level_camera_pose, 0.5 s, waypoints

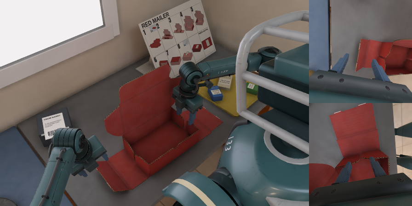R 110 754 709, -1 100 2, 62 2 -78, 55. L -191 717 472, 9 95 30, 78 -26 56, 68. Base. Camera 836, -1 69 72, 100 1 0
R527689427499600502562502422055 L452679368509595530578474556068 B500500500

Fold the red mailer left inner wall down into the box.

R528692427500600500562500422058 L458691373505600504578493563064
